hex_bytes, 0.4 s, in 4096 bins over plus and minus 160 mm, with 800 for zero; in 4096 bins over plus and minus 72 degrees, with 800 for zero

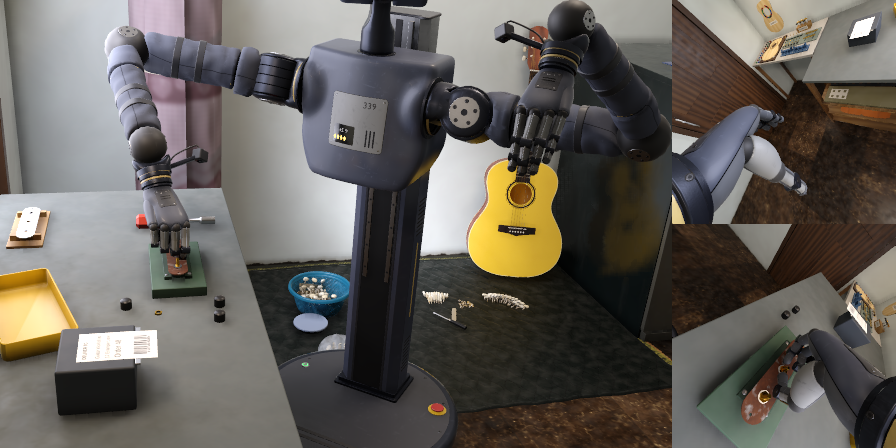R -269 703 1410, -1 100 0, 50 1 -86, 6, tips 18 32 106, 18 62 108, 6 44 74, -10 41 66, -22 40 59. L 325 394 1216, 0 100 0, 45 0 89, 96, tips 15 12 123, 21 -106 124, 4 -106 125, -13 -107 122, -28 -104 102. Camera 740, 2 40 92, 100 -6 0

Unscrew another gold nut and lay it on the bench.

8027FF8007FA80AA9DEF380080080080080080080080080080080080080B7F380C800800800800800800000800800800800800800800800800800800800800800800
